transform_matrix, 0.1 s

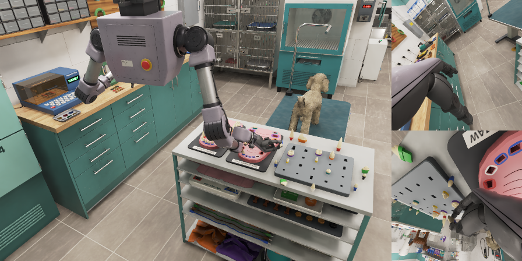R 262 -559 115, 30 -94 15, 30 -6 -95, 3, tips 15 33 125, 21 57 126, 5 45 66, -12 42 59, -28 39 54. L 445 380 298, 0 0 -100, -100 0 0, 96, tips 15 12 123, 26 -105 124, 5 -106 125, -16 -106 122, -40 -102 103. Base. Camera -958 -610 922, 79 33 -52, 36 -93 -5
right matrix: -0.904 0.300 0.304 0.262 -0.335 -0.055 -0.941 -0.559 -0.265 -0.952 0.150 0.115; gripper: 0.003; thumb: 0.015 0.033 0.125; index: 0.021 0.057 0.126; middle: 0.005 0.045 0.066; ring: -0.012 0.042 0.059; little: -0.028 0.039 0.054
left matrix: 0.000 -1.000 0.000 0.445 -1.000 0.000 0.000 0.380 0.000 0.000 -1.000 0.298; gripper: 0.096; thumb: 0.015 0.012 0.123; index: 0.026 -0.105 0.124; middle: 0.005 -0.106 0.125; ring: -0.016 -0.106 0.122; little: -0.040 -0.102 0.103
base: 0.000 0.000 0.000

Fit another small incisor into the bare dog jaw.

right matrix: -0.864 0.129 0.487 0.261 -0.502 -0.140 -0.854 -0.547 -0.042 -0.982 0.186 0.117; gripper: 0.001; thumb: 0.017 0.039 0.123; index: 0.021 0.051 0.124; little: -0.027 0.039 0.053
left matrix: 0.000 -1.000 0.000 0.445 -1.000 0.000 0.001 0.380 -0.001 0.000 -1.000 0.298
